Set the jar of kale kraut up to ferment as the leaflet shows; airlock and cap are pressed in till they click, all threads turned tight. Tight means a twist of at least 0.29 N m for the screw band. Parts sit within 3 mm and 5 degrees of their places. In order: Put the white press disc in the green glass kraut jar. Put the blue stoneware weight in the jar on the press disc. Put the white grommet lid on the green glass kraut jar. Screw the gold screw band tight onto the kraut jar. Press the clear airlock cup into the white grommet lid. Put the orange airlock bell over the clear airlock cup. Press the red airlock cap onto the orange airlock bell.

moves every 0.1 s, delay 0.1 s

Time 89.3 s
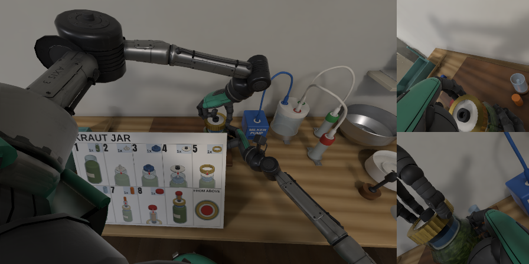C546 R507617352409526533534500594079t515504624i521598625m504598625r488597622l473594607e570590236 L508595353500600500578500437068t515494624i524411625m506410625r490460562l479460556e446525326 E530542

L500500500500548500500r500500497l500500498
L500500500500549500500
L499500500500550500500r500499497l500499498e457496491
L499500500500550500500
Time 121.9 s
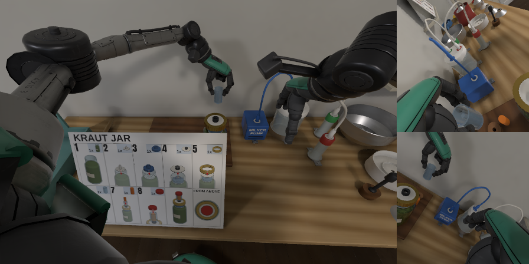C546 R544569321500600501519499598096t515488623i521606624m504606625r487607621l472604602e602541241 L512582381500600501400500501027t514476624i524434625m505434625r490457556l478458551e427527324 E530542

L492475453499500500500
L492482453
L493489459
L495493467499500500500
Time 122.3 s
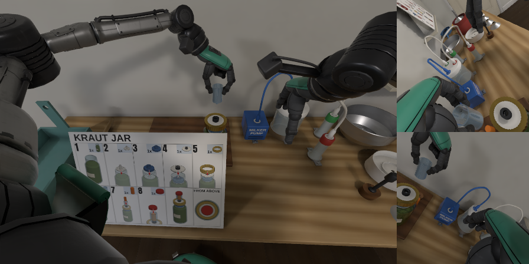C546 R544569321500600501519499598096t515488623i521606624m504606625r487607621l472604602e602541241 L509574364500600501400500500027t514476624i524434625m505434625r490457556l478458551e416524319 E530542

L497501479
L498507490
L499507497
hold
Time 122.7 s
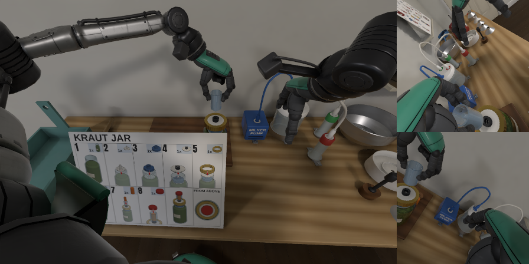C546 R544569321500600501519499598096t515488623i521606624m504606625r487607621l472604602e602541241 L507574354500600500400500500027t514476624i524434625m505434625r490457556l478458551e410525316 E530542

hold
hold
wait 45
L500501499
L501503498
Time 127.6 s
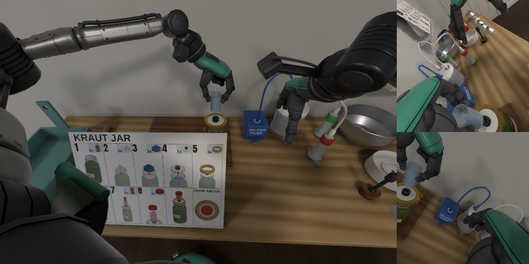C546 R544569321500600501519499598096t515488623i521606624m504606625r487607621l472604602e602541241 L507574354500600500400500500027t514476624i524434625m505434625r490457556l478458551e410525316 E530542

L501504497
L500504496
L500505496
L500505497
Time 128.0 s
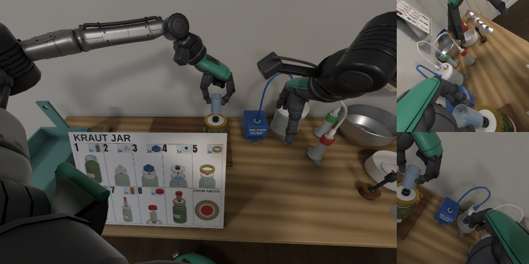C546 R544569321500600501519499598096t515488623i521606624m504606625r487607621l472604602e602541241 L508576353500600500400500500027t514476624i524434625m505434625r490457556l478458551e409526316 E530542

L500505499
L500506500
L500506500i498511496m500514494
L500505500
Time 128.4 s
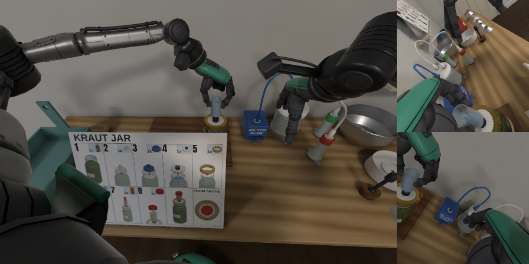C546 R544569321500600501519499598096t515488623i521606624m504606625r487607621l472604602e602541241 L508578352500600500400500500027t514476624i524434625m505434625r490457556l478458551e409526316 E530542

L500505499e500498500
L500506499
L500505500
L500506500
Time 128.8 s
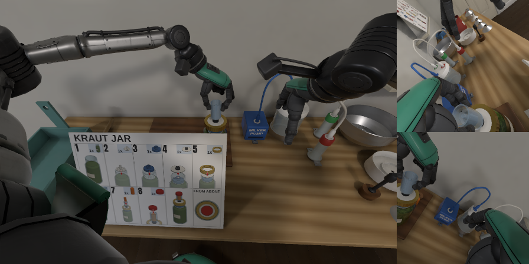C546 R544569321500600501519499598096t515488623i521606624m504606625r487607621l472604602e602541241 L508581352500600500400500500027t514476624i524435625m506434625r490457556l478458551e410527316 E530542

L500505500
L500505500
L500499500
hold
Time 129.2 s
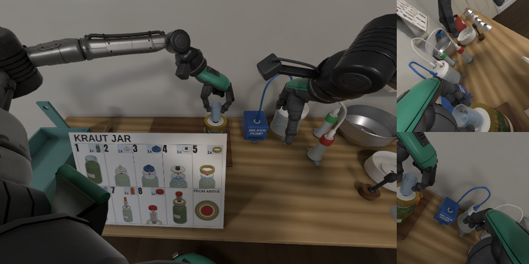C546 R544569321500600501519499598096t515488623i521606624m504606625r487607621l472604602e602541241 L508583353500600500400500500026t514476624i524435625m506434625r490457556l478458551e410527317 E530542

L500500500
hold
hold
hold
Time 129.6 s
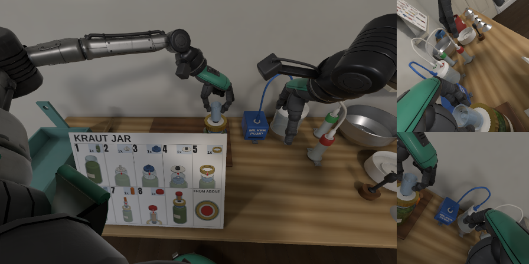C546 R544569321500600501519499598096t515488623i521606624m504606625r487607621l472604602e602541241 L508582352500600500400500500026t514476624i524435625m506434625r490457556l478458551e410527316 E530542

hold
hold
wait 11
L500503500
L499506500
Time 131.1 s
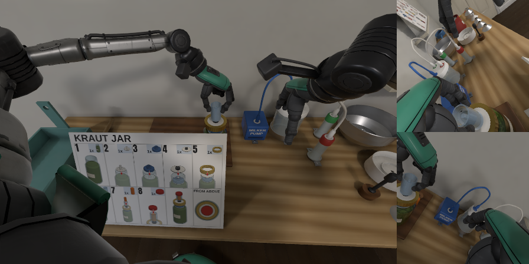C546 R544569321500600501519499598096t515488623i521606624m504606625r487607621l472604602e602541241 L508582352500600500400500500026t514476624i524435625m506434625r490457556l478458551e410527316 E530542

L499508500
L499510499
L499512500
L499513500t503476493i498509498m500513495
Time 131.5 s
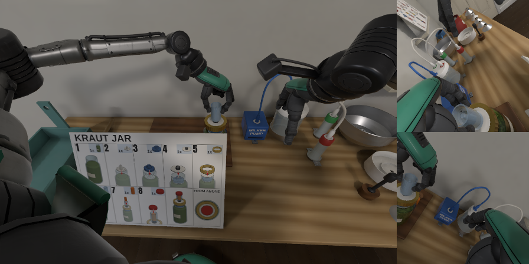C546 R544569321500600501519499598096t515488623i521606624m504606625r487607621l472604602e602541242 L508583353501600501400501500026t514477624i524435624m506435624r490457556l478458551e410527317 E530542

hold
Lt503475493m500511497
L498507500
L498503500
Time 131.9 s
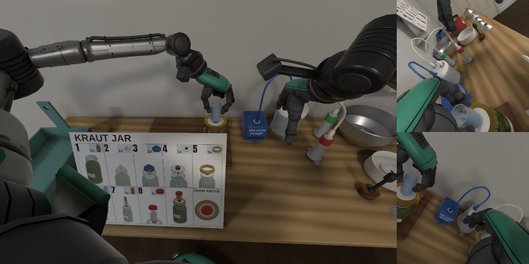C546 R544569321500600501519499598096t515488623i521606624m504606625r487607621l472604602e602541242 L508584353501600501400501500026t514477624i523435625m506434624r490457556l478458551e410528317 E530542

L498500500
L499498500
L499498500
hold
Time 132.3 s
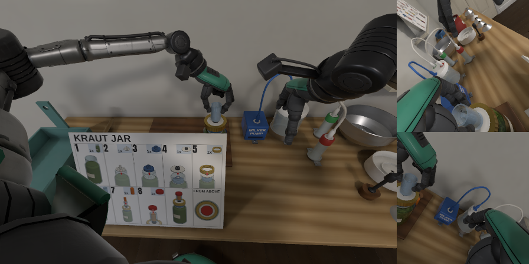C546 R544569321500600501519499598096t515488623i521606624m504606625r487607621l472604602e602541241 L508583352500600500400500500027t515476624i523434625m506433625r490457556l478458551e410527316 E530542

hold
Lt502477493i499511497m500513495
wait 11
Lt502481495i498509497m500511496
Lt501493499i499503499m500504499
Lt500501500i500499500m500499500
Lt500501500
Lt500501500i500498500m500498500
Lt500502500i500498500m500498500
Lt500505500i500494500m500495500r500501501l500500501
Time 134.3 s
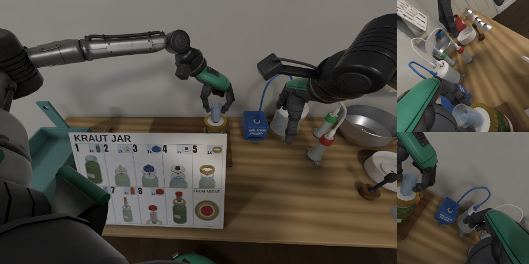C546 R544569321500600501519499598096t515488623i521606624m504606625r487607621l472604602e602541241 L508583352500600500400500500032t515478624i524431625m506430625r490457556l478458551e410527316 E530542

Li500493500m500493500r500502504l501502503
Lt500503500m500495500r500501503l501503504
Lr500501506l500501504
Ll500501502
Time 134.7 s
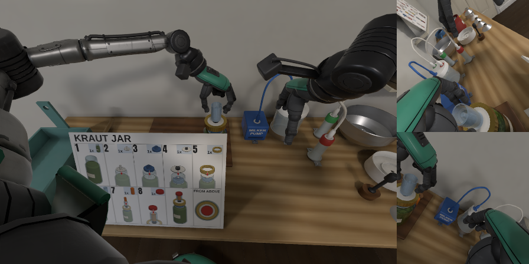C546 R544569321500600501519499598096t515488623i521606624m504606625r487607621l472604602e602541241 L508583352500600500400500500043t515482624i524424625m506424625r490459560l478461555e410527316 E530542

Lr500500504l500500502
L500499499r500500502
L500495499r500500502l501500502
L500490500
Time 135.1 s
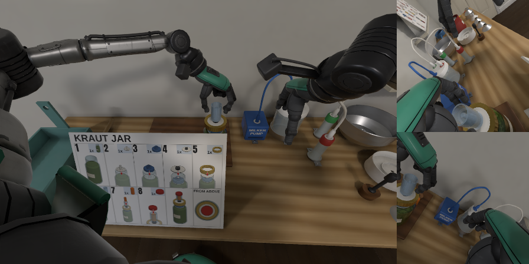C546 R544569321500600501519499598096t515488623i521606624m504606625r487607621l472604602e602541241 L508582352500600500400500500043t515483624i524424625m506424625r490459564l478461557e410527316 E530542

L500483500r500500502l500500502
L500477500r500501501l500500502
L500479500r500501501
L500485500
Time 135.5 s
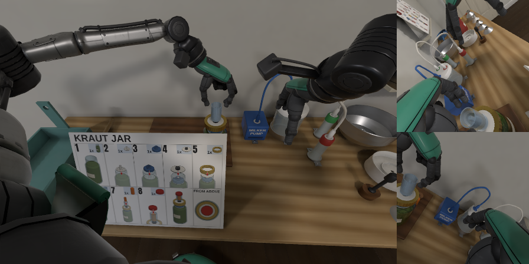C546 R544569321500600501519499598096t515488623i521606624m504606625r487607621l472604602e602541241 L508574352500600500400500500043t515483624i524424625m506424625r490460566l478461559e409526316 E530542

L500492500
hold
hold
hold
hold
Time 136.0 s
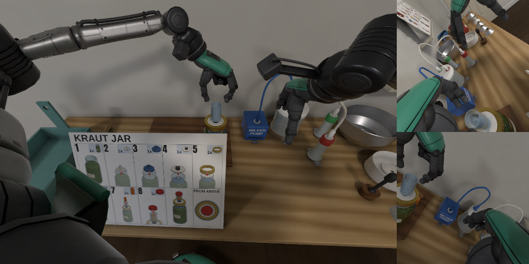C546 R544569321500600501519499598096t515488623i521606624m504606625r487607621l472604602e602541241 L508572352500600500400500500043t515483624i524424625m506424625r490460566l478461560e410525316 E530542

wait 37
Lt500502500i499497501m500502499
Lt500510501i497488502m499516490
Lt500520501i495479501m499526475
Lt500525499i494477498m500528459
Lt500520497i494482496m502516462
Lm501506476
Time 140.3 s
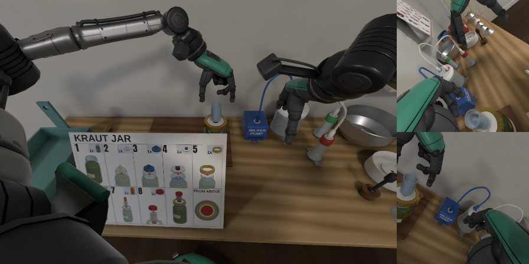C546 R544569321500600501519499598096t515488623i521606624m504606625r487607621l472604602e602541241 L508572352500600500400500500062t515505625i518401626m506454591r490460566l478461560e410525316 E530542

Lm500502492
Lm500500496
hold
hold
hold
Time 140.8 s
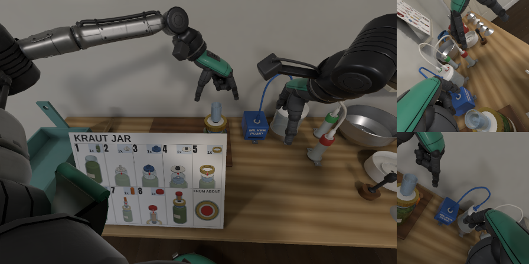C546 R544569321500600501519499598096t515488623i521606624m504606625r487607621l472604602e602541241 L508572352500600500400500500071t515512623i515394623m506456575r490460566l478461560e410525316 E530542

hold
L500490500t501491502i500510502
L501484503500501500500t501485502i500515502e503493500
L505494514500503500500t500483501i500517501e511495506
L508513525500506500500t500487500i500512500e521501512
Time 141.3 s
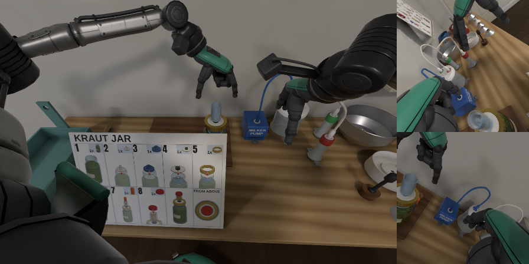C546 R544569321500600501519499598096t515488623i521606624m504606625r487607621l472604602e602541241 L508568354500600500400500501055t515502625i515406625m506456574r490460566l479461560e412523317 E530542

L510529533500508500500t500489500i500512500
L510537536500509500500t500487500i500513500
L509542534500509500500t500496500i500504500
L508545530501509500500t500491499i500505499m500500499r500500499l500500499
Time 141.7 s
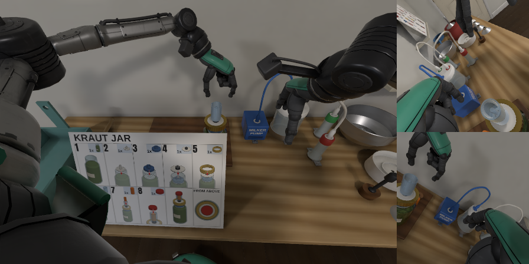C546 R544569321500600501519499598096t515488623i521606624m504606625r487607621l472604602e602541241 L512580367500600499401500513031t515486624i515422625m506456574r490460566l479461560e425528323 E530542

L506549523501509500500t500501500i500502500m500501500r500499500l501500500e534522509
L505551516501509500500t500497500i500505500m500501500r500499500e532523506
L502552509501509500500t500500501i500501500m500500501r500500501e527525503
L500551504501508500500t501489499i501509499m500500499r500500499l500500499e523526501
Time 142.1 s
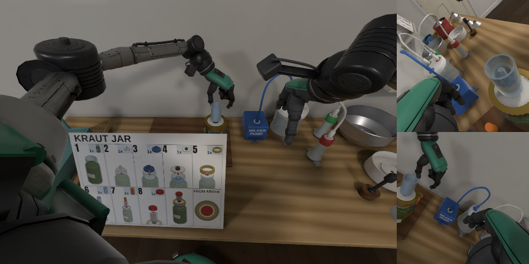C546 R544569321500600501519499598096t515488623i521606624m504606625r487607621l472604602e602541241 L515601376500600499403500526027t515484624i515425625m506457574r490459566l479461560e439539326 E530542

L500543501501506500500t500499500i500501500m500499500r500501500l499500500
L500534500501504500500t500495499i500503500l499500500
L500524499501502500500t499502500i499497500l500500501
L500516499i499498500
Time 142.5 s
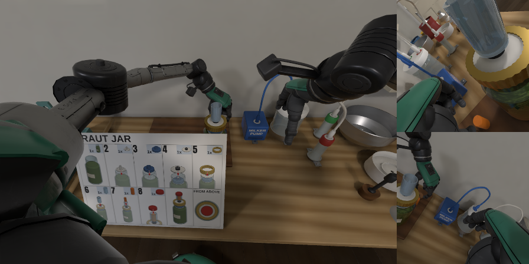C546 R544569321500600501519499598096t515488623i521606624m504606625r487607621l472604602e602541241 L515618377500600499406500534021t515478624i516428625m506456574r490460566l478461559e445547325 E530542

L500508500l501500500
hold
L500500500
hold
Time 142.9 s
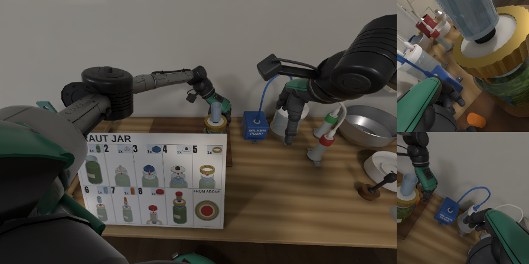C546 R544569321500600501519499598096t515488623i521606624m504606625r487607621l472604602e602541241 L515622377500600500406500534023t515479624i515426625m506456574r490460566l479461560e446548325 E530542

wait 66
L500503500
L500507501
L500512501
L500514501
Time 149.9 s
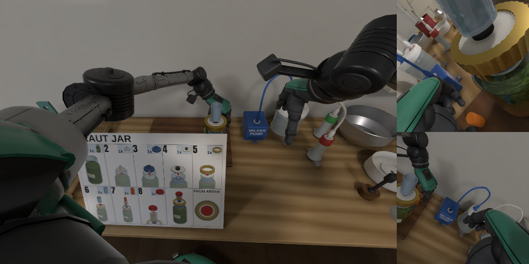C546 R544569321500600501519499598096t515488623i521606624m504606625r487607621l472604602e602541241 L515624377500600500406500534023t515479624i515426625m506456574r490460566l479461560e448550325 E530542

L500512500
L500507500
L500504499
hold
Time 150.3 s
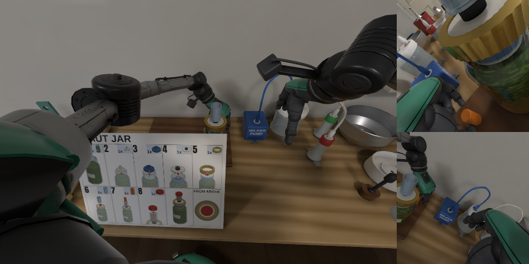C546 R544569321500600501519499598096t515488623i521606624m504606625r487607621l472604602e602541241 L515628377500600500406500534023t515479624i515426625m506456574r490460566l479461560e450552324 E530542

hold
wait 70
Lt500497500i500503500
Lt500495500i500504500
hold
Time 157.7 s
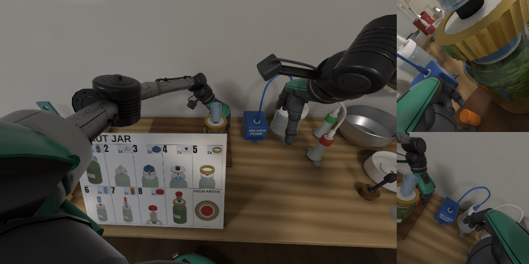C546 R544569321500600501519499598096t515488623i521606624m504606625r487607621l472604602e602541241 L515628377500600500406500534019t515477624i515428625m506456574r490460566l479461560e450552324 E530542

Lt500496500i500504500
Lt500497500i500504500
Lt500497500
Lt500497500i500504500
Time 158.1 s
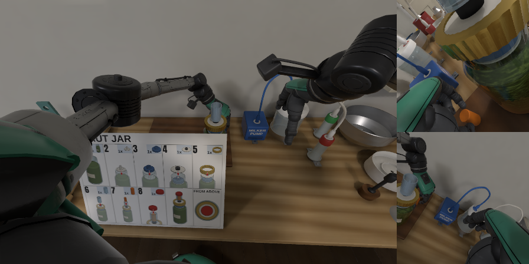C546 R544569321500600501519499598096t515488623i521606624m504606625r487607621l472604602e602541241 L515628377500600500406500534013t515473624i515433625m506456574r490460566l479461560e450552324 E530542

Lt500497500i500504500
Lt500497500i500504500
Lt500497500i500504500
Lt499500500i500501500
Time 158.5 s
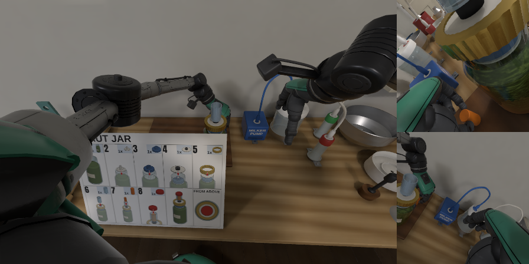C546 R544569321500600501519499598096t515488623i521606624m504606625r487607621l472604602e602541241 L515628377500600500406500534009t515470624i515436625m506456574r490460566l479461560e450552324 E530542

Lt500496499i500504499m500500499r500499499l500500499
Lt501491497i501508497m500500497r500500497l500500497
Li501509497
Lt501490498i501509498m500500497r500500497
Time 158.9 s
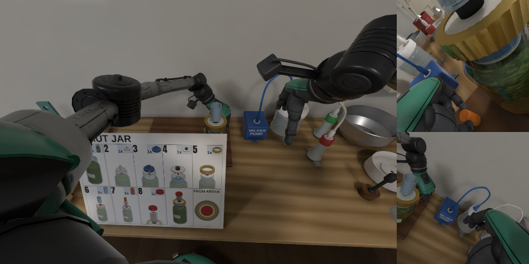C546 R544569321500600501519499598096t515488623i521606624m504606625r487607621l472604602e602541241 L515628377500600500406500534007t515469624i515437625m506456572r490460564l479461557e450552324 E530542

Lm500500497r500500497l501499498
Lm500500497r500500497l501499498
Lm500500497r500500497l501499498
Lm500500497r500500497l500500498
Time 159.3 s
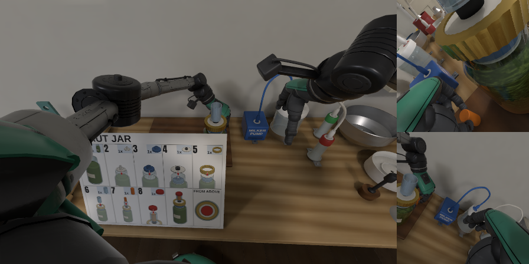C546 R544569321500600501519499598096t515488623i521606624m504606625r487607621l472604602e602541241 L515628377500600500406500534007t515469624i515437625m506456568r490460560l479460555e450552324 E530542

hold
Lm500500497r500499498l500500498
hold
Lm500500497r499499498l500499498
L500497500
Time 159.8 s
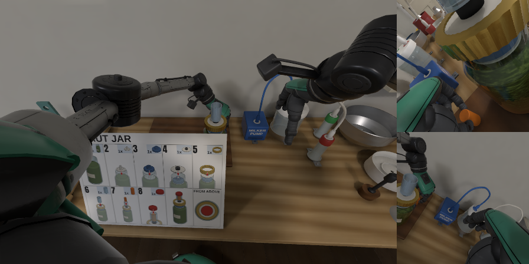C546 R544569321500600501519499598096t515488623i521606624m504606625r487607621l472604602e602541241 L515628377500600500406500534007t515469624i515437625m506456564r490459558l479460552e450552324 E530542

L500492500
L500483500m500499499r500498499l500499499
L500475500e491484505
L500465501
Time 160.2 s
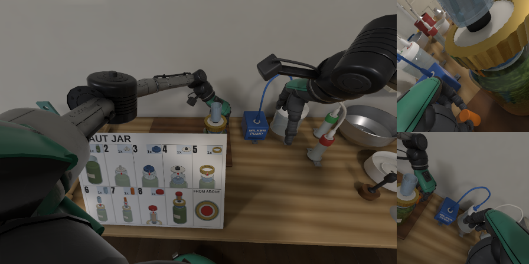C546 R544569321500600501519499598096t515488623i521606624m504606625r487607621l472604602e602541241 L515622377500600500406500534008t515469624i515437625m507455563r490458556l478458551e447549325 E530542

L500457500
L500449500
L500445500
L500443500e491474501
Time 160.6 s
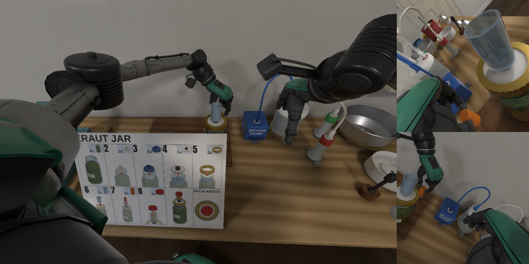C546 R544569321500600501519499598096t515488623i521606624m504606625r487607621l472604602e602541241 L515602377500600501406500534008t515469624i515437625m507455563r490457556l478458551e441539326 E530542

L500443500e495473501
L500443498499500500500e496475500
L499444495e494478498
L496446488e488478497
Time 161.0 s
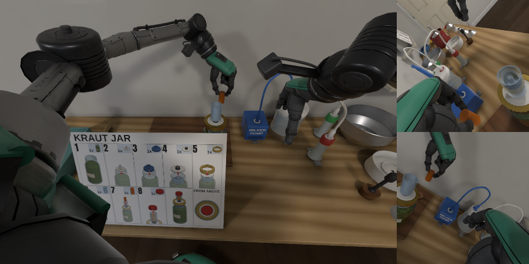C546 R544569321500600501519499598096t515488623i521606624m504606625r487607621l472604602e602541241 L515581377500600500406500534008t515469624i515437625m507455563r490457556l478458551e439530326 E530542

L494450479e478479493
L490462468e470484492
L487477459e462493490
L487489458e464498488
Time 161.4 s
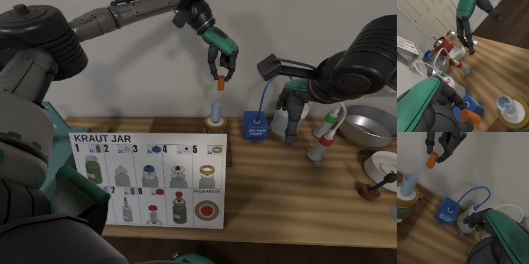C546 R544569321500600501519499598096t515488623i521606624m504606625r487607621l472604602e602541241 L511562364500600501406500534008t515469624i515437625m507455563r490457556l478458551e425522323 E530542

L489498463e469502488
L492503474e480502492
L496509487e490503496
L499509495
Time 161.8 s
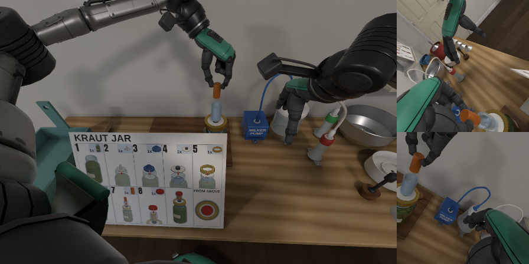C546 R544569321500600501519499598096t515488623i521606624m504606625r487607621l472604602e602541241 L507563353500600501406500534008t515469624i515437625m507455563r490457556l478458551e416523319 E530542

hold
hold
hold
hold
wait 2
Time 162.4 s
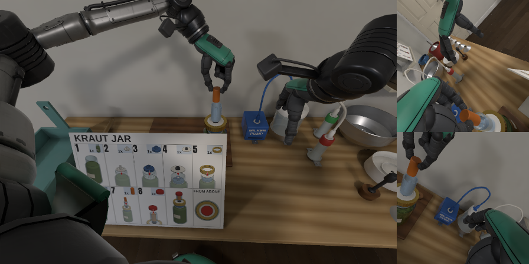C546 R544569321500600501519499598096t515488623i521606624m504606625r487607621l472604602e602541241 L507564352500600500406500534008t515469624i515437625m507455563r490457556l478458551e416523319 E530542

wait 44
L500501500
L501503500
L501505501
L500506501
L500506500
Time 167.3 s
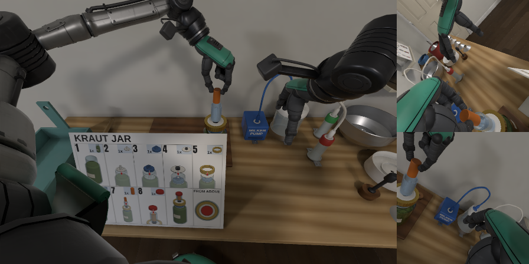C546 R544569321500600501519499598096t515488623i521606624m504606625r487607621l472604602e602541241 L507566353500600500406500534008t515469624i515437625m507455563r490457556l478458551e416524319 E530542

L500505499
L500505499i502510497
L500505500
L500505500
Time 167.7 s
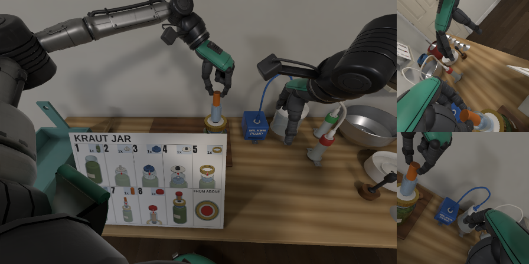C546 R544569321500600501519499598096t515488623i521606624m504606625r487607621l472604602e602541241 L507568353500600500406500534008t515469624i516437625m507455563r490457556l478458551e416524319 E530542

L500505500
L500505500
L500506500
L500506500
